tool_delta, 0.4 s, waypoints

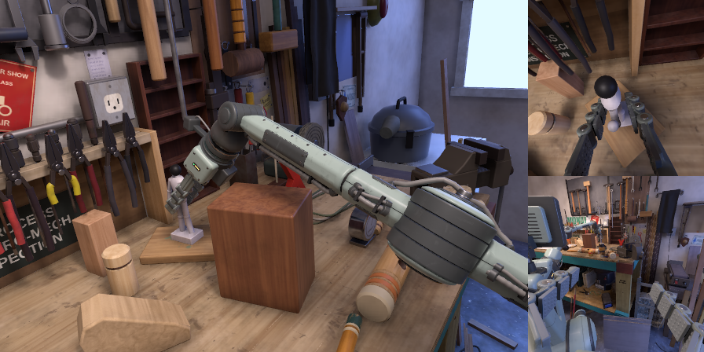R 979 262 558, -96 7 28, 29 22 93, 116. L -192 310 687, -60 72 35, 51 0 86, 33. Camera 419, -3 37 93, 100 8 0

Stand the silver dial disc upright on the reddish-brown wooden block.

R500500500 L500500497500500500516
